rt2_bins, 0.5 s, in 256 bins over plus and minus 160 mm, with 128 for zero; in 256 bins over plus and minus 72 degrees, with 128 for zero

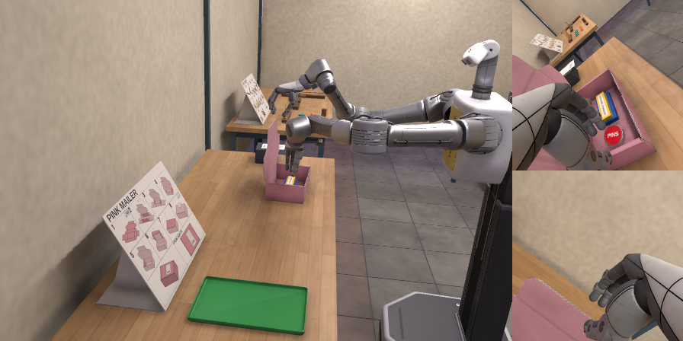R 789 -62 339, 25 -1 -97, 97 7 25, 27, tips 15 29 134, 25 72 136, 7 72 135, -11 73 132. L 697 68 139, 8 1 -100, -16 99 -1, 30, tips 15 -27 134, 25 -73 135, 7 -74 135, -11 -74 131. Base. Camera 485 1757 784, 20 -91 -36, -97 -22 3

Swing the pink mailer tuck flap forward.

0 134 130 122 128 129 128 188 128 128 128 128 128 128 128 128 128 128 128 128 128 128 110 128 127 115 180 128 128 128 128 128 128 128 128 128 128 128 128 128 128 128
